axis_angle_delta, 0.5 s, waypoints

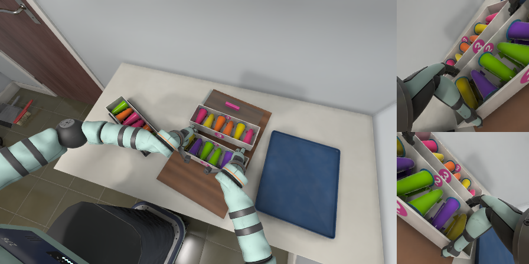R 530 -305 60, 0 0 -100, 100 -7 0, 81, tips 13 -20 98, 18 98 99, 3 99 100. L 543 -105 61, 0 0 -100, -100 7 0, 81, tips 8 20 99, 18 -91 103, 3 -89 104. Base. Camera 317 -292 760, 36 22 -91, 43 -90 -5

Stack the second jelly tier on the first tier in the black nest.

right position: 0.0 0.0 0.0; rotation: -0.08 -0.52 0.85 0.5; thumb: 0.0 0.0 0.0; index: 0.0 0.0 0.0; middle: 0.0 0.0 0.0
left position: -0.1 0.0 0.0; gripper: 7.8; thumb: 0.1 -2.3 0.7; index: -0.1 2.0 0.4; middle: 0.1 1.3 0.2
base: 0.1 -0.1 -0.1
